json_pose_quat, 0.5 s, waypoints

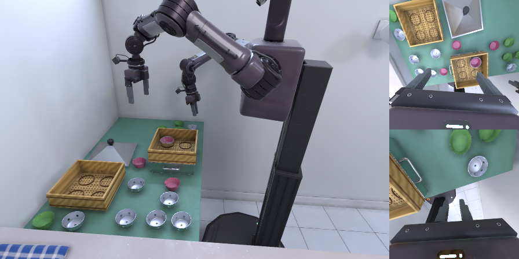R 423 -248 184, -23 0 -97, 0 -100 0, 25. L 560 136 396, 0 0 -100, 0 -100 0, 110. Base. Camera 65 901 715, 26 -84 -47, -95 -31 3
{"right": {"position": [0.423, -0.248, 0.184], "rotation": [0.002, 0.993, 0.001, -0.114], "gripper": 0.025}, "left": {"position": [0.560, 0.136, 0.396], "rotation": [0.000, -1.000, 0.000, 0.000], "gripper": 0.110}, "base": [0.000, 0.000, 0.000]}

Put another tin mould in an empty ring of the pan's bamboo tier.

{"right": {"position": [0.469, -0.341, 0.079], "rotation": [0.020, 0.985, 0.122, -0.123]}, "left": {"position": [0.560, 0.135, 0.396], "rotation": [0.001, -1.000, 0.000, 0.000]}}
